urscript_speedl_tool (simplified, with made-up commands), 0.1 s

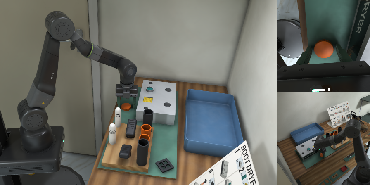R -25 846 1151, 0 100 0, 100 0 0, 67. Base. Camera 1673, 3 55 83, 100 -5 0

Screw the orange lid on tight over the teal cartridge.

speedl(in_tool([0.000, 0.000, 0.000, 0.00, 0.00, 0.00]), a=5)
rq_move(145)
set_base([0.000, 0.000, 0.00])
